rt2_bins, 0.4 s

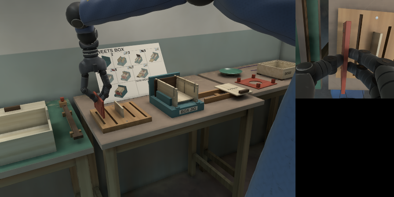R 935 141 117, 0 -4 -100, 0 -100 4, 2, tips 0 -12 176, 15 12 177, -15 12 177. Base. Camera -26 364 467, 84 -40 -35, -44 -89 -4

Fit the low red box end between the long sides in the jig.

0 128 128 138 128 128 128 255 128 128 128 128 128 128 128 128 128 128 128 128
